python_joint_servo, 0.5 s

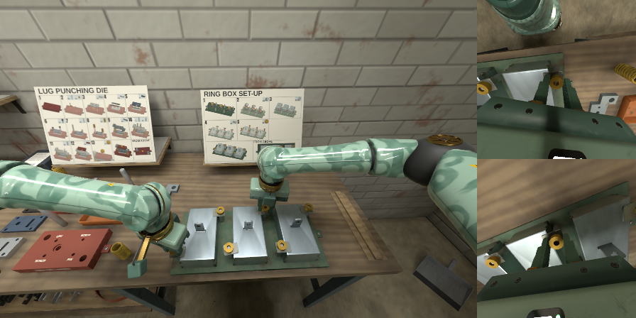R joints 91 29 -105 102 108 -88 -71, 442 -110 87, 0 0 -100, -16 -99 0, 26. L joints 98 43 -117 132 99 -84 95, 322 167 93, -1 1 -100, 34 94 0, 26. Torso joints 376. Base. Camera 136 -3 572, 76 -4 -65, -5 -100 0
right.servo_j([1.582, 0.507, -1.827, 1.772, 1.890, -1.542, -1.239])
right.gripper.move(0.026)
left.servo_j([1.711, 0.746, -2.035, 2.296, 1.731, -1.464, 1.660])
left.gripper.move(0.026)
torso.move(0.376)
base.move(0.000, 0.000, 0.000)

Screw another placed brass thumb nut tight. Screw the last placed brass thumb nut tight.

right.servo_j([1.668, 0.480, -1.939, 1.770, 1.910, -1.437, -0.294])
right.gripper.move(0.000)
left.servo_j([1.657, 0.763, -1.975, 2.293, 1.734, -1.513, 0.574])
left.gripper.move(0.000)
base.move(0.000, 0.000, -0.001)
